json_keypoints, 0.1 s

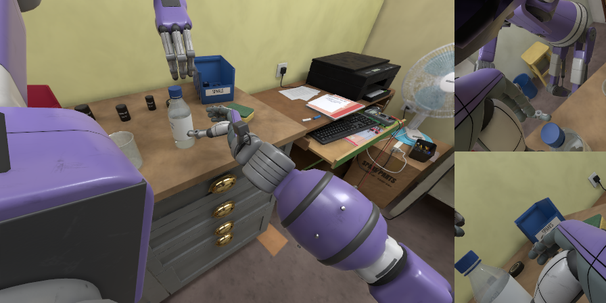R 405 384 90, -33 92 -21, 93 36 11, 81, tips 15 -1 124, 21 95 125, 4 95 125, -12 96 122. L 392 448 208, 0 0 -100, 44 90 0, 48, tips 15 -15 124, 21 -78 125, 4 -78 125, -12 -80 122. Camera 170 59 331, 54 54 -65, 71 -71 0
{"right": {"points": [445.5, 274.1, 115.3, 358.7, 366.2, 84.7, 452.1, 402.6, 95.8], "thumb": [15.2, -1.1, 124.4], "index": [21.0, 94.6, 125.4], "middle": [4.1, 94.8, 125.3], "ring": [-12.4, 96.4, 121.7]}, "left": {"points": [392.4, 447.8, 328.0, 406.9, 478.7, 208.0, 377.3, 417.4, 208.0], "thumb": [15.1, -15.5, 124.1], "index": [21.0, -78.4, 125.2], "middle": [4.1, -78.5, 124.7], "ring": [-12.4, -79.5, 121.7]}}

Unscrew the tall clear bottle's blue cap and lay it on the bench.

{"right": {"points": [437.1, 297.2, 112.9, 354.3, 390.8, 82.6, 440.1, 424.2, 92.9], "thumb": [15.2, 3.6, 124.4], "index": [21.0, 90.1, 125.3], "middle": [4.0, 90.3, 125.3], "ring": [-12.5, 88.7, 121.7]}, "left": {"points": [384.1, 448.0, 313.9, 398.6, 475.8, 193.9, 369.2, 420.8, 193.9], "thumb": [15.0, -18.6, 124.0], "index": [21.0, -76.1, 125.1], "middle": [4.1, -77.1, 124.8], "ring": [-12.4, -75.7, 121.7]}}
